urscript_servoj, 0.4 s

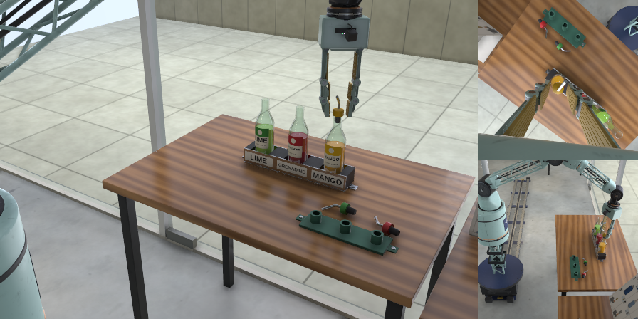R joints 17 56 65 -5 63 -46, 949 -303 232, -9 -6 -99, -53 85 0, 48. Torso joints 220. Base. Camera -280 -826 747, 73 51 -46, 57 -82 -1
servoj([0.2902, 0.9787, 1.1366, -0.0918, 1.0944, -0.8015])
rq_move(186)
set_torso([0.220])
set_base([0.000, 0.000, 0.0000])

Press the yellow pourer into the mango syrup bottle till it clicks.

servoj([0.3203, 0.9391, 1.2252, -0.0024, 0.9788, -0.7333])
set_base([0.000, 0.000, -0.0001])
